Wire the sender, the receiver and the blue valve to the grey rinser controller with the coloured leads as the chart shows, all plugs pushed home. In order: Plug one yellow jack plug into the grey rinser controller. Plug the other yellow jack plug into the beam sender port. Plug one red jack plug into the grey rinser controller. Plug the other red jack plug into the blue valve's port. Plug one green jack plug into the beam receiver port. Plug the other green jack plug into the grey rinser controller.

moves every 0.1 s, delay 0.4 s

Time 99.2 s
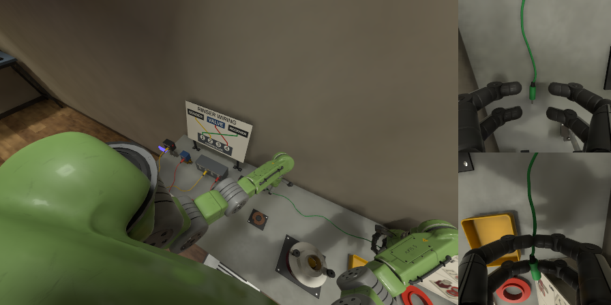C553 R656693264500600499559500581000t519492630i518505630m482510629r482487630e585636233 L559710341499600499438499421031t519524631i518476631m482476631r482524631e499625296

hold
L498500499
hold
hold
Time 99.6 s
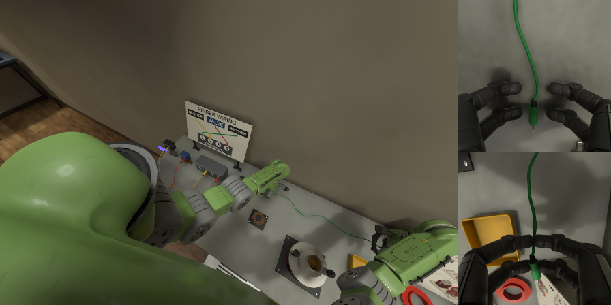C553 R656693264500600499559500581000t519492630i518505630m482510629r482487630e585636233 L559723341500600500438500422031t519524631i518476631m482476631r482524631e503626299

hold
L499502500t500496500i500503500m500503500r500497500
Lt500494500i500505500m500505500r500495500
Li500505500m500505500
Li500505500m500505500r500495500
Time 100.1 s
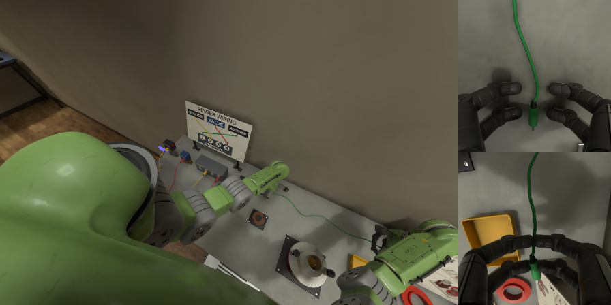C553 R656693264500600499559500581000t519492629i518505630m482510629r482487630e585636233 L559723341500600500438500422031t519524631i518477631m482477631r482524630e503626299

Lt500498500i500505500m500505500r500496500
Li500505500m500505500r500496500
Lt500498501i500504501m500504501r500496501
Lt500497501i500504501m500504501r500496501
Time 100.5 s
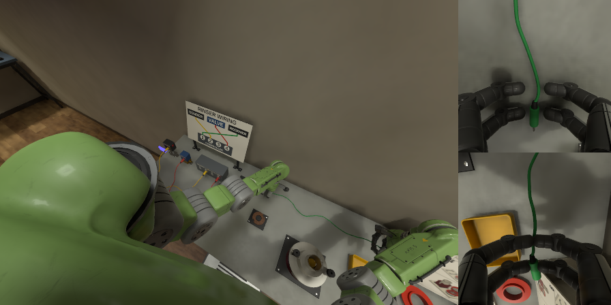C553 R656693264500600500559500581000t519492629i518505630m482510629r482487630e585636234 L559723342500600500438500422021t519518630i518481630m482481630r482519630e503626300

Lt500497501i500504501m500504501r500496501
Lt500496500i500505500m500505500r500498500
Lt500496500i500505500m500500499r500501500
Lt500496500i500505500m500499500
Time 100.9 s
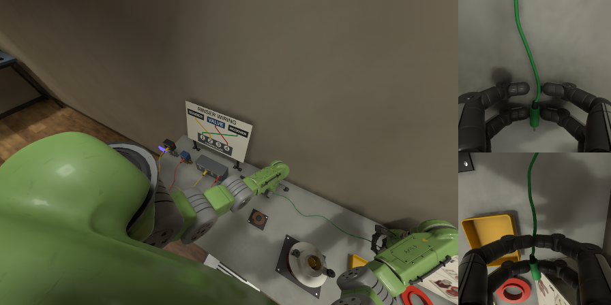C553 R656693264500600499559500581000t519493629i518505630m482510629r482487630e585636233 L559723342500600500438501422014t519516630i518486630m482486630r482515630e503626300

L497502498t500496500i500505500
Lt500496500i500505500
Lt500496500i500505500
Lt500501500i500506500
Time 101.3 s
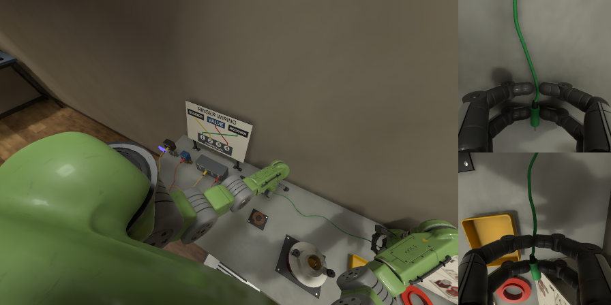C553 R656693264500600499559500581000t519493629i518506630m482510629r482487630e585636234 L559723342500600501438501422004t519511631i518492631m482488631r482514631e503626300

Lt500498498i500505497m500504498r500496498
Lt500494496i500510494m500510495r500490496
Lt500490493i500514490m500515491r500486492
Lt500490494i500514490r500486492
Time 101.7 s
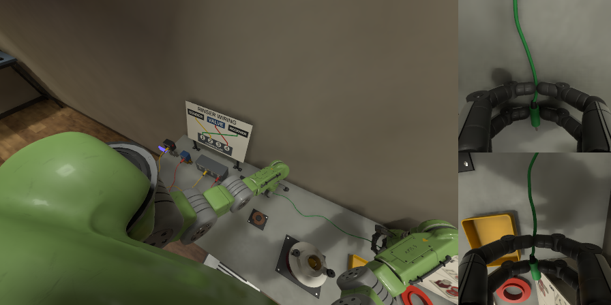C553 R656693264500600500559500581000t519493629i518506630m482510629r482487630e585636234 L559723342501600500438501422000t519509631i518494632m482487631r482515631e503626299

L498499499
R499497499 L498487499i500514491
R499496499 L498472499
R498494499 L497459499t500490494
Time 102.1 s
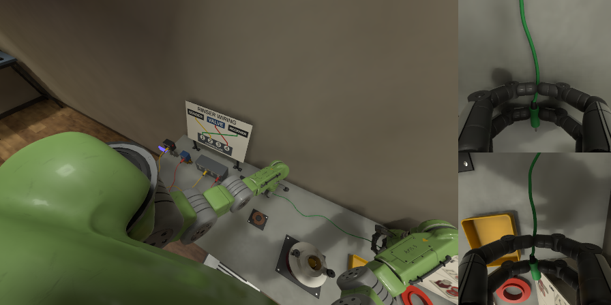C553 R656693264500600499559500581000t519493629i518506631m482510629r482487630e585636233 L559723341501600500438501422000t519510630i518495630m482489630r482512629e503626299

R495491498501499499500 L495451499m500514492r500487493
R490486497501497499500e497502499 L490448497e486495491
R484480495500496500500 L483448496
R477474493500494500500 L475452494499501500500
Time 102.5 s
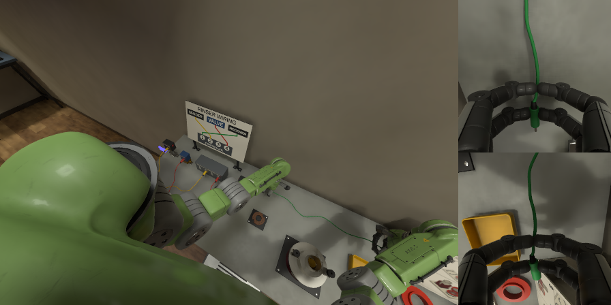C553 R656692263500600499559501581000t519493629i518506630m482510629r482487630e585636233 L558715341500600500438501422000t518509630i518495631m482489630r482512629e500626297

R473470491500492500500 L470455493
R470468490499491500500 L466457492499501501500
R469467489499491501500 L465459492
R470467490500491501500 L466461493499501501500i500515490
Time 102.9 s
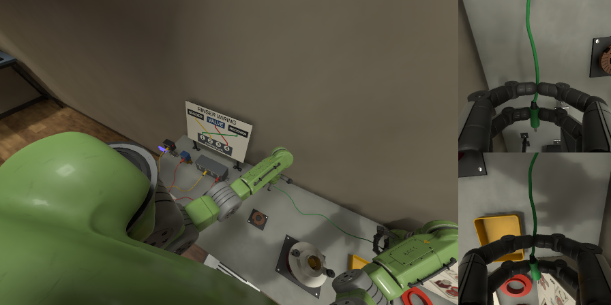C553 R651686262501600500555499583000t519493629i518506630m482510629r482487630e581637232 L553693340501600501438502422000t518509630i518495631m482489630r482512629e493625292

R472470491500491501500 L469463493
R478476493499493501500 L475470494499501502500
R484483495499495501500 L482479496
R491491497 L490489498
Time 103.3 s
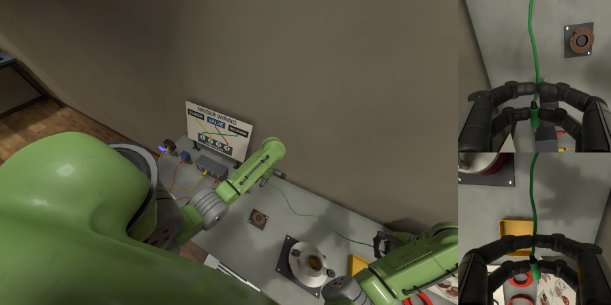C553 R639672258502600501544499590000t519493629i518505630m482510629r482487630e573637229 L540675337502600501436502423000t518509630i518495631m482489630r482512629e482621286

hold
hold
L500500499500501500500
L499499499
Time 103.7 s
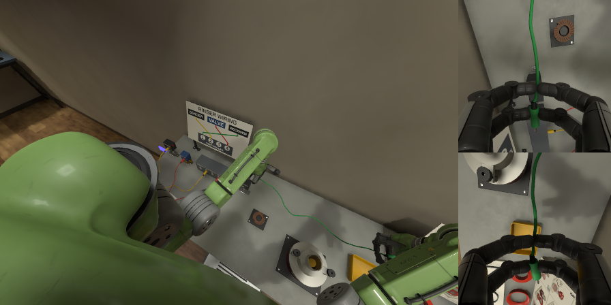C553 R631662256501600500535499594000t519493629i518505630m482510629r482487630e566629226 L531663336501600501435501424000t518509630i518495631m482489630r482512629e477616282

hold
hold
hold
hold
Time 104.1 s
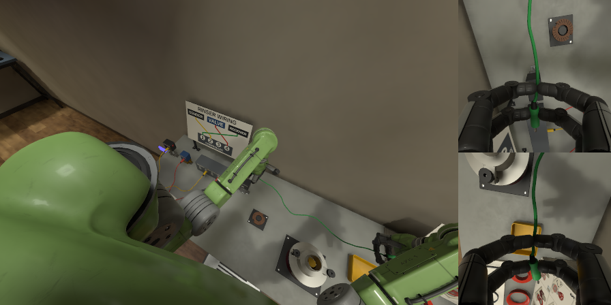C553 R630662256501600500535500594000t519493629i518505630m482510629r482487630e564628225 L530663335500600500435500424000t518509630i518495631m482489630r482512629e476616282

hold
R486503505500496500500 L490503501500503500500
R471507512500492500500 L479506502500508500500
R458511517500488500500 L469509503500511500500
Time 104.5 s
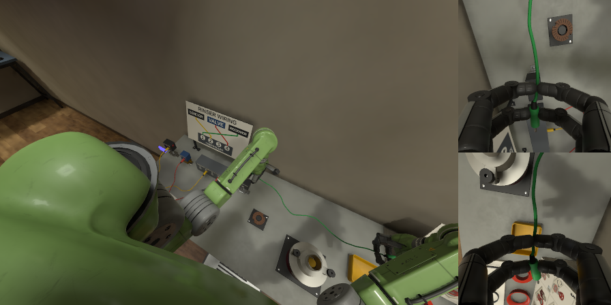C553 R630662256501600500535500594000t519493629i518505630m482510629r482487630e565628225 L530663335501600500435500424000t518509630i518495631m482489630r482512629e476616282

R450513521500486500500 L463511505500514500500
R447514523500486501500e486506495 L461512506500515500500e486515491
R447514523500485501500 L462513505500515500500
R447515523501485500500 L463513505500515501500
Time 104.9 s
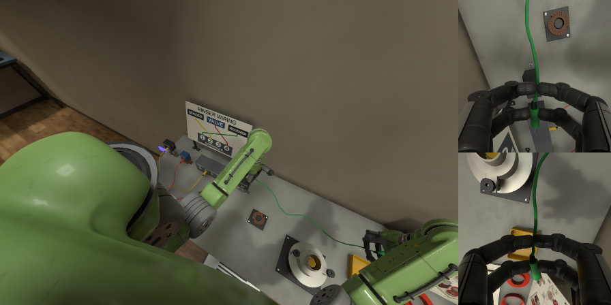C553 R622665260501600500527500596000t519493629i518505630m482510629r482487630e560630224 L524665336500600500429500430000t518509630i518495631m482489630r482512629e473617281

R447515523501485501500 L463512505501515501500
R448514523500484502500 L463512505501515500500
R447513523500483501500 L462512505501516500500
R446512524501483501500 L462512505501517500500
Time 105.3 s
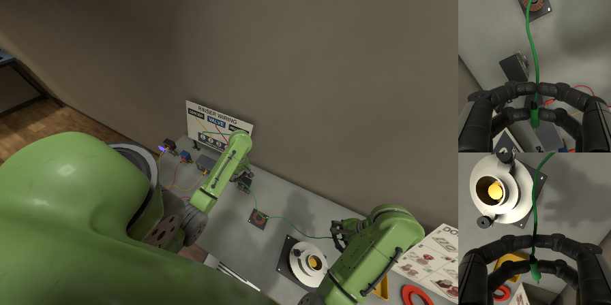C553 R600670270501600500505500600000t519493629i518505630m482510629r482487630e550634220 L508670339501600500415501447000t518509630i518495631m482489630r482512629e468622276

R447511524501483501500 L462512505501517500500
R447510524500482501500 L462512505500518499500
R446509524500481501500 L462513505500518498500
R446509524501481502500 L461512506501519498500
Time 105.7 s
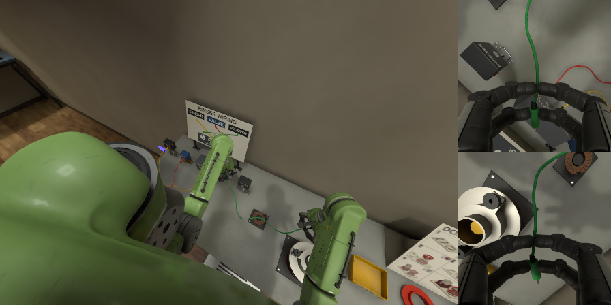C553 R577676281501600499481501598000t519493629i518505630m482510629r482487630e546639216 L492675342502600500405502469000t518509630i518495631m482489630r482512629e463627272

R446509524501481502500 L461512505501519498500
R446508524501481502500 L462513505501519498500
R446508524500481501500 L462514505500519498500
R447509523500482501500 L462517506500519498500
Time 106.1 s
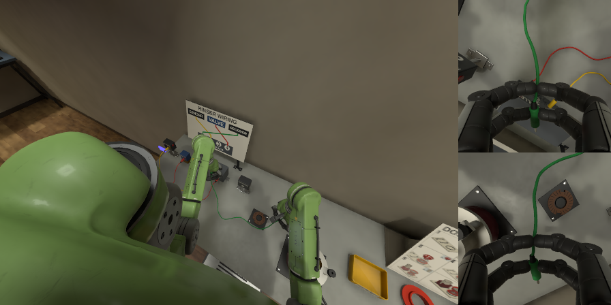C553 R554681292501600499454501589000t519493629i518505630m482510629r482487630e546642219 L475681345505600500400505496000t518509630i518495631m482489630r482512629e462631270

R447511523501482501500 L463522506499519497500
R449514521501485501500 L465531506499518497500
R453516519501488502500 L469536506499516497500
R463514514501491502500 L476533505499512497500
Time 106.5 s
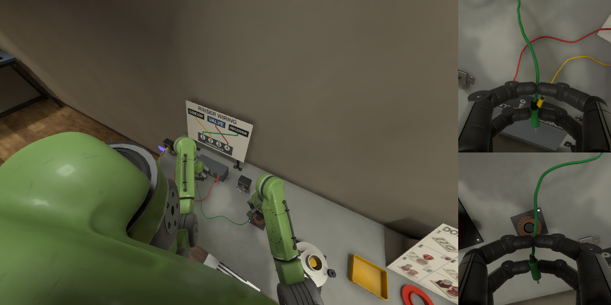C553 R531685303501600499431501573000t519493629i518505630m482510629r482487630e544643229 L459687348509600498404510525000t518509630i518495631m482489630r482512629e461635273

R474510509501495501500 L483525504499508498500
R487505504501498501500 L492514501500504500500
hold
R501499498
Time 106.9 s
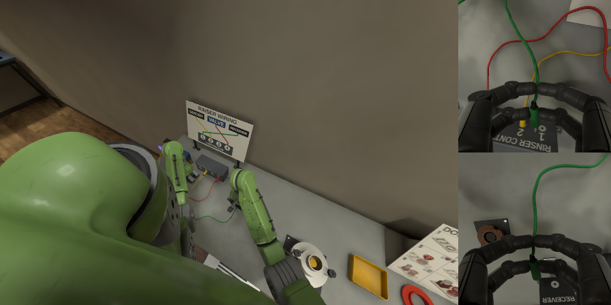C553 R510692312501600499417501556000t519493629i518505630m482510629r482487630e538642241 L444701351514599492414516548000t518509631i518495631m482489630r482512629e458638281

L501498499
hold
hold
R500500500 L501500500
